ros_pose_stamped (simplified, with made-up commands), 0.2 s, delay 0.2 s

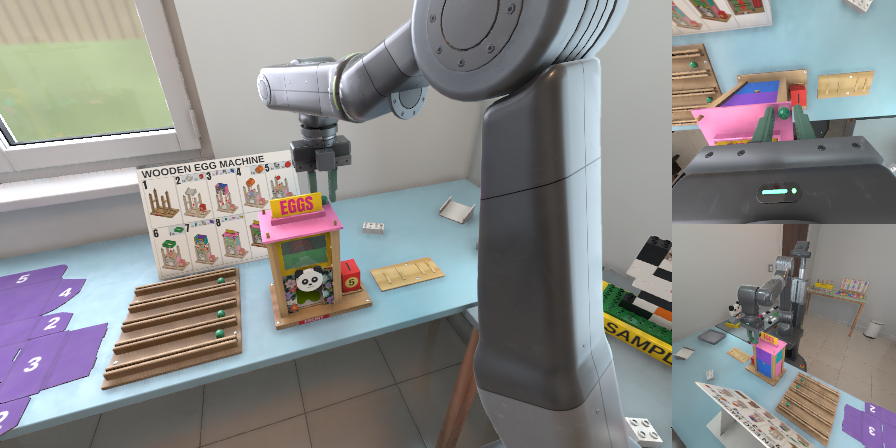R 581 111 1002, 0 0 -100, -1 -100 0, 28. Base. Camera 21 242 1303, 81 -22 -54, -29 -96 -3
pose: {position: {x: 0.5811, y: 0.1112, z: 1.0018}, orientation: {x: -1.000, y: 0.003, z: -0.002, w: 0.000}}
gripper: {position: 0.0277}
base: {forward: 0.0000, left: 0.0000, turn_left: 0.000}

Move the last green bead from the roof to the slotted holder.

pose: {position: {x: 0.5807, y: 0.1112, z: 1.0019}, orientation: {x: -1.000, y: 0.004, z: -0.002, w: 0.000}}
gripper: {position: 0.0000}
base: {forward: -0.0002, left: 0.0002, turn_left: 0.000}
